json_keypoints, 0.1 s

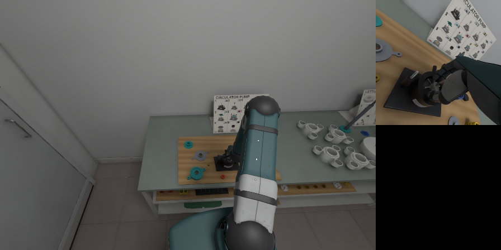R 506 -201 848, 0 0 -100, 90 -43 0, 31, tips 15 23 124, 24 68 126, 7 70 125. Camera 18 158 1739, 67 -12 -73, -18 -98 0
{"arm": {"points": [506.1, -200.7, 967.8, 482.7, -190.0, 847.9, 528.7, -212.1, 847.7], "thumb": [15.3, 23.0, 124.0], "index": [24.3, 68.2, 125.6], "middle": [6.5, 70.0, 124.8]}}

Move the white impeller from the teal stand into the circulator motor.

{"arm": {"points": [505.9, -200.8, 967.4, 485.2, -191.1, 847.4, 525.8, -210.6, 847.3], "thumb": [15.3, 30.1, 124.0], "index": [23.3, 65.3, 125.6], "middle": [6.5, 69.0, 124.8]}}
